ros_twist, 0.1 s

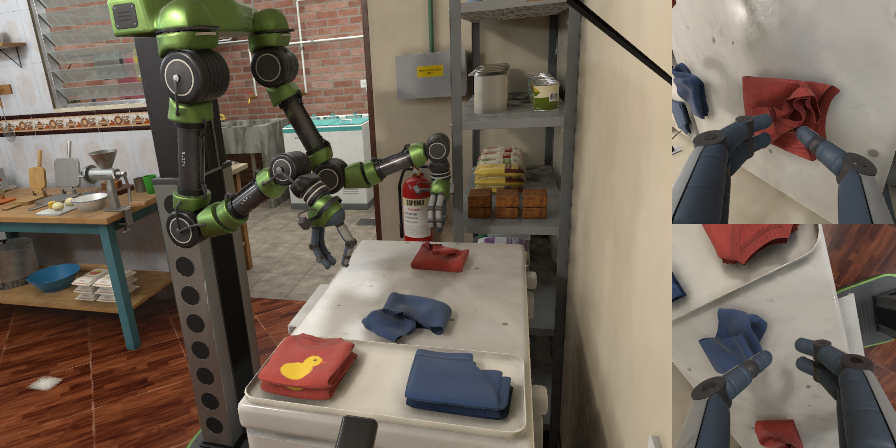R 404 -266 152, 14 -2 -99, -95 26 -14, 25, tips 0 -22 145, 12 20 147, -12 20 146. L 570 183 87, -2 -55 -84, 13 83 -55, 26, tips 0 22 145, 12 -21 146, -12 -21 147. Base. Camera 790 -1316 598, -32 90 -30, 95 31 -9

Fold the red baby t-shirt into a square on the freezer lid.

right_twist: {linear: {x: 0.000, y: 0.000, z: 0.000}, angular: {x: 0.00, y: 0.00, z: 0.00}}
right_gripper: {position: 0.024}
right_thumb: {thumb_x: 0.000, thumb_y: 0.000, thumb_z: 0.000}
right_index: {index_x: 0.000, index_y: 0.000, index_z: 0.000}
right_middle: {middle_x: 0.000, middle_y: 0.000, middle_z: 0.000}
left_twist: {linear: {x: -0.006, y: -0.027, z: 0.014}, angular: {x: 0.37, y: -0.11, z: -0.24}}
left_gripper: {position: 0.026}
left_thumb: {thumb_x: 0.000, thumb_y: 0.000, thumb_z: 0.000}
left_index: {index_x: 0.000, index_y: 0.000, index_z: 0.000}
left_middle: {middle_x: 0.000, middle_y: 0.000, middle_z: 0.000}
cmd_vel: {linear: {x: 0.000, y: 0.000}, angular: {z: 0.00}}
